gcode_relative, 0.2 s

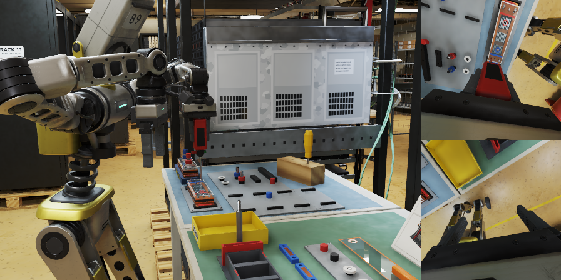R 272 -297 230, 0 0 -100, 0 -100 0, 110. L 317 198 187, 0 1 -100, -96 -29 0, 42. Base. Camera 484 -1194 424, -9 98 -17, 100 9 -2

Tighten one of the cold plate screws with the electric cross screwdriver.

T2 G91 G1 X0.0 Y-0.1 Z3.0 A0.0 B0.0 C1.0 S32.0
